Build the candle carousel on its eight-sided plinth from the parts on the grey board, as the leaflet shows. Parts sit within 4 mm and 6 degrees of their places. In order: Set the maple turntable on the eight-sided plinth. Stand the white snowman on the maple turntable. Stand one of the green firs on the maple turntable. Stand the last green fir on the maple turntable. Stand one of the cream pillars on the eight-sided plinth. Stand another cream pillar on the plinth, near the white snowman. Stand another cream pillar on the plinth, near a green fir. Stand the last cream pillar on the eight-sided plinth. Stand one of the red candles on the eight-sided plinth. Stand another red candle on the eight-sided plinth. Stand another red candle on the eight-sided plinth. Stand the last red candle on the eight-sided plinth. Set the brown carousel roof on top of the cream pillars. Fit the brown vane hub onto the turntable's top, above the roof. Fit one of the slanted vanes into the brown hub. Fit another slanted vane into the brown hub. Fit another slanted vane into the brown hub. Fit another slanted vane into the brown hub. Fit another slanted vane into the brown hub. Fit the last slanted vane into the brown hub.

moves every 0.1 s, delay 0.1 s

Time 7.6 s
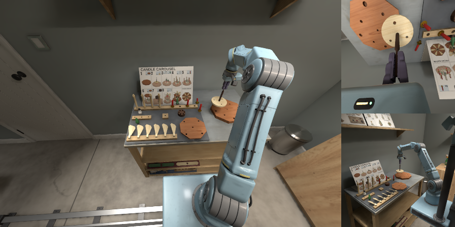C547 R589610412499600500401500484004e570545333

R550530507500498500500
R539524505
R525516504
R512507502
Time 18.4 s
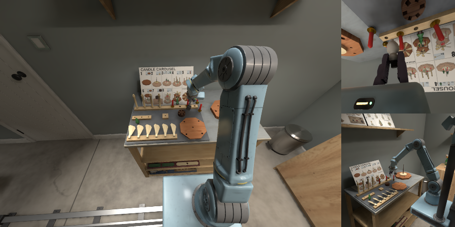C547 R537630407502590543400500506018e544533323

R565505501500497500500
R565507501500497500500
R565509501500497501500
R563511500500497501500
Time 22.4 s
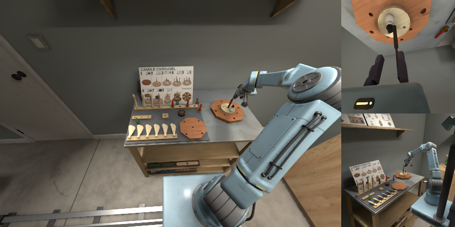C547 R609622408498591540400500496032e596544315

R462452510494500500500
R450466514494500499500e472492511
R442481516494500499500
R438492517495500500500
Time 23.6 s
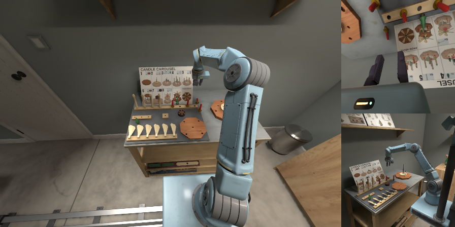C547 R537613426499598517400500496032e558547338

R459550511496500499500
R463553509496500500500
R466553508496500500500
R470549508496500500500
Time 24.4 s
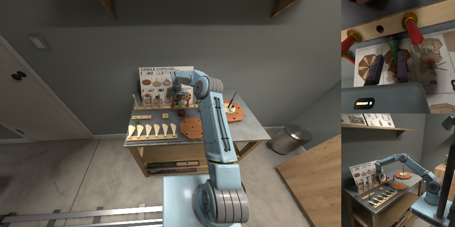C547 R510650433500600506400500496032e540573359

hold
hold
R500507501502496502500
R500515501504493503500e513503502
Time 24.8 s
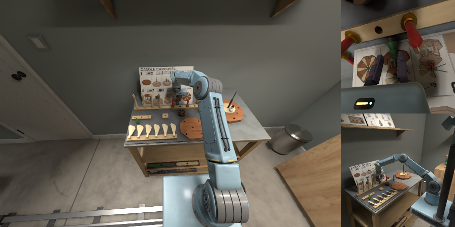C547 R510651433499600507400499495032e540574359

R501517501503495502500
R502514501501498501500
R501508500
hold
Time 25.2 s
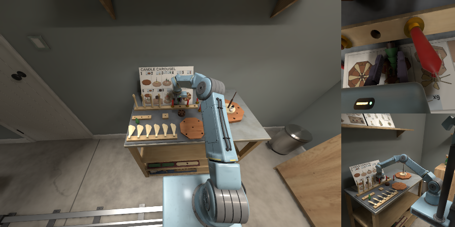C547 R511657434496599510401497489032e543576360

hold
R500500500500500500468
hold
hold
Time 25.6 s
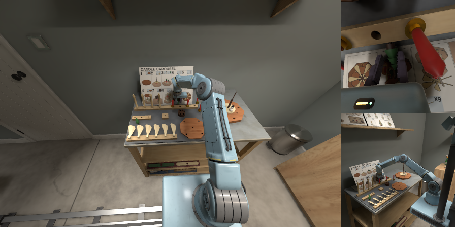C547 R511658434496599510401497489032e543576360

hold
hold
hold
hold
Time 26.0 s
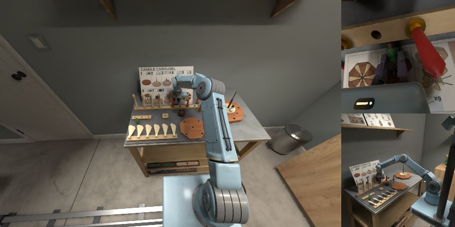C547 R511657434496599510401497489021e543576360

hold
hold
hold
R499492500
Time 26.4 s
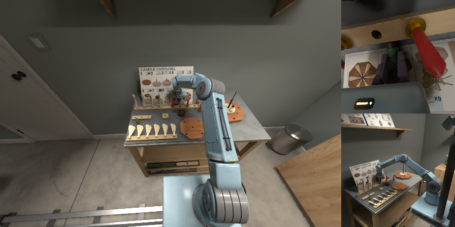C547 R511657434496599510401497488020e543576360

R499483500
R500479500
R502478500501501500500
R511471500504507500500
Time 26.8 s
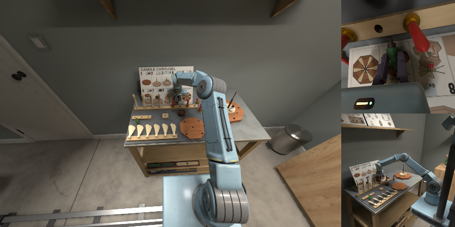C547 R510650434496599510401497489020e543573359

R522461499509515500500
R534458498512520499500
R542459496514523498500
R552466495514525497500
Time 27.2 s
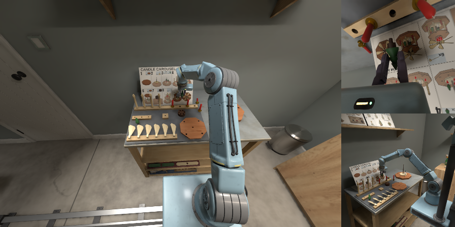C547 R522634433501597525401498513020e547559350

R556475494514524496500
R560485494513523494500e506477477
R563491492512522493500
R564496491511522493500
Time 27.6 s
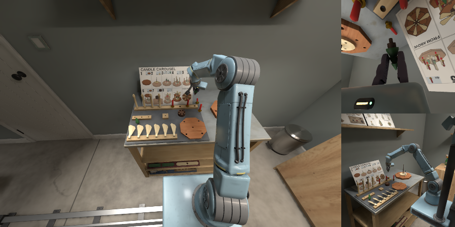C547 R548624430519589541412498547019e550545338

R563498491510522492500
R563501491509522491500
R561505491509521490500
R556512491508521489500
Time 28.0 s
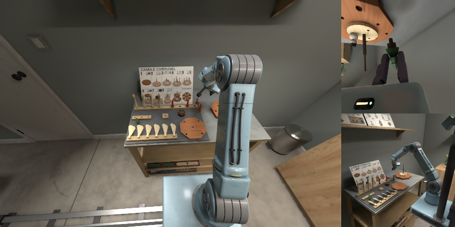C547 R576624426544579543432498573019e548542334

R550519491507522488500
R543526493506521488500e484527526
R536529494505518489500
R526526496504514492500
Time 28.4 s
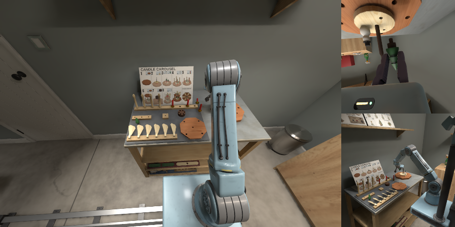C547 R597634422568566532458499591019e542550342

R515520497502510494500
R506511498
R502504500500501499500
hold
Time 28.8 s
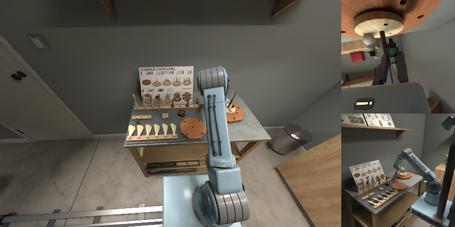C547 R603641421575561525469499595019e539559350

hold
R499500500
hold
hold
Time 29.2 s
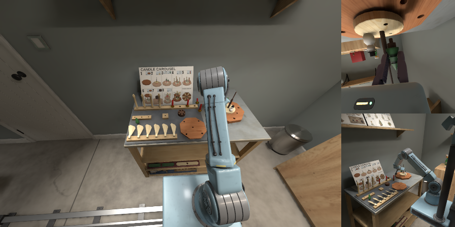C547 R603641421575560526469499595019e539559350

R499501500
hold
hold
hold
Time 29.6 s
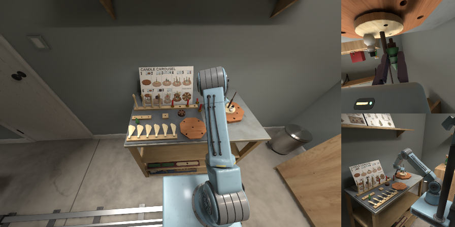C547 R603641421575560526469499595019e539559350

R500501499500501501500
R499502498500500503500
R499503498499500505500
R499504498499500505500
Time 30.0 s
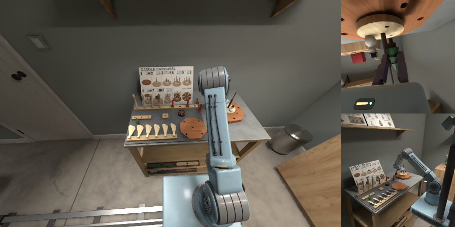C547 R603642421574563525469498595019e539559350

R499505499500500504500
R500506499500500502500
R500506500
R499506500
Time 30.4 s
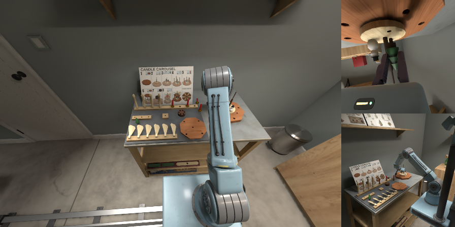C547 R603644420571566525469497595019e542558350

R499505500
R500505500
R500505500
R500505500
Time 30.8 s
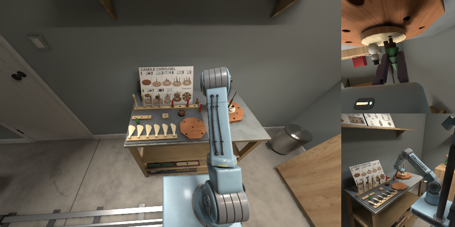C547 R603646420571566525469497595019e542560351

R500506500
R500506500
R500506500
R500505500
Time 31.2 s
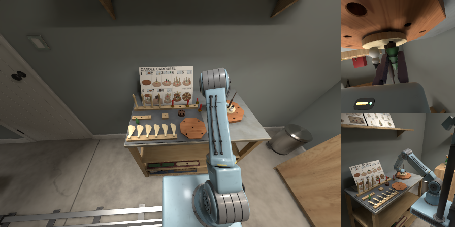C547 R602649421571566525469497595019e541561352

R500504500
hold
hold
hold
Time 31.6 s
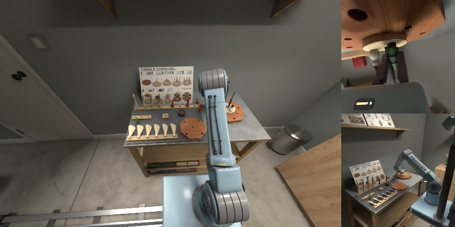C547 R602650421571566525469497595019e541562352

R500501500500500501510
R500500500500500500500
R500499500
R499496501
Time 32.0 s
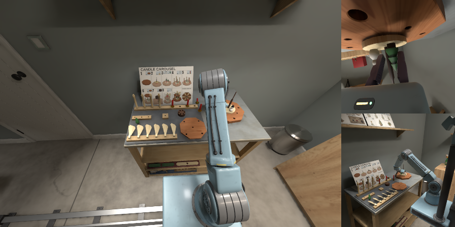C547 R602650421571566525469498595030e540562352

R499485501
R500472500
R500466499
R497466500500500501508
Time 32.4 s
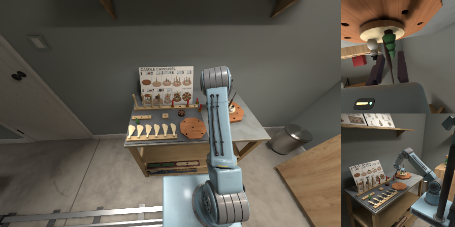C547 R602641421571566525469497595030e541558350

R484473497500497502500
R468482494499494502500
R451491491498492502500
R441498488498492503500e479483481
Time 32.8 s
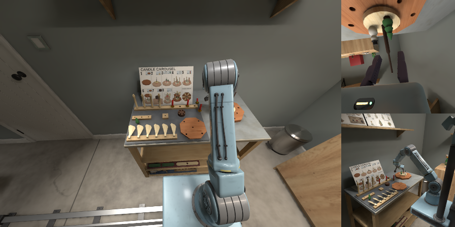C547 R592631419568568529463497593038e540549342

R438500487499492503500e480485481
R439501487499492503500
R438501488498492503500
R438501487498492503500
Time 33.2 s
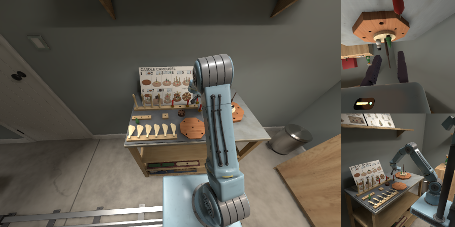C547 R565631413560571535452497588038e530543333

R437501487498491503500
R438501487497491503500
R437501487497492503500
R439501488498492503500
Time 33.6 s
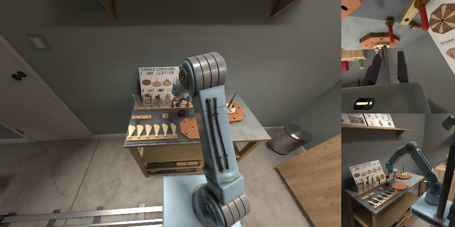C547 R537631407552575540441498581038e521539326

R437501487498491503500
R438501487497492503500
R437502487497492502500
R438503487497492502500
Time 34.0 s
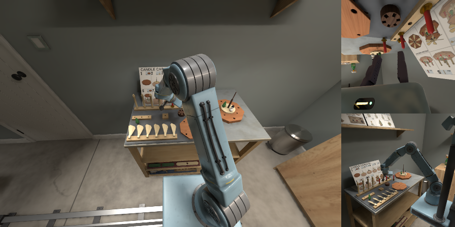C547 R509631401544579543431498573038e513539322

R437505487498491503500e483507498
R437507487498491503500
R438508487497491502500
R438509487497492502500
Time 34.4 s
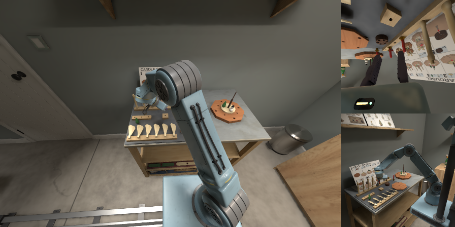C547 R481633395535582546422498563038e505542320

R438512486497492502500
R439513486497491502500
R442512487497491502500
R447512488497492502500
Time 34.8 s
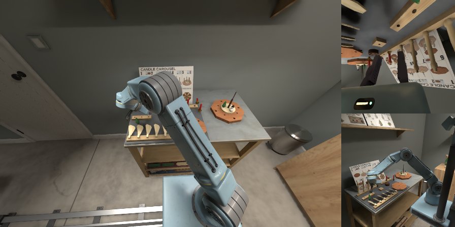C547 R454638388527585546415499552038e493549320

R459509491498494501500
R473506494499496501500
R486503497
hold
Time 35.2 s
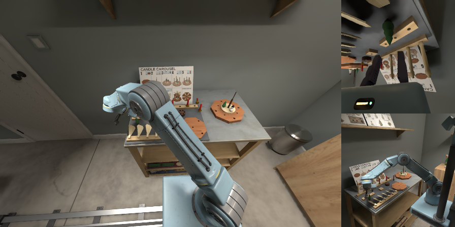C547 R439642385522586545411499546038e484557320

hold
hold
hold
hold
